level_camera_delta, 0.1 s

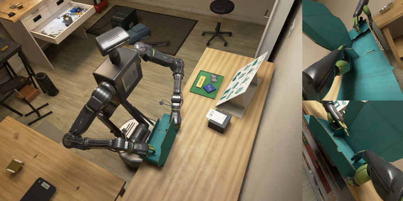R -162 1238 536, 17 98 1, 98 -17 5, 60, tips 16 14 125, 24 90 126, 6 90 125, -9 40 64, -21 39 60. L 12 1283 705, -7 93 -37, 13 37 92, 0, tips 22 -87 78, 28 -146 93, 6 -40 64, -10 -38 58, -22 -38 54. Base. Camera 2138, -8 79 60, 99 11 0

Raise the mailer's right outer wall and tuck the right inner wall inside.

R499504500501500500494t501505499i499500500m500499500r500500500l500501499 L501510502503500500500t500500500i501507509r500500500l500500500 B500500500
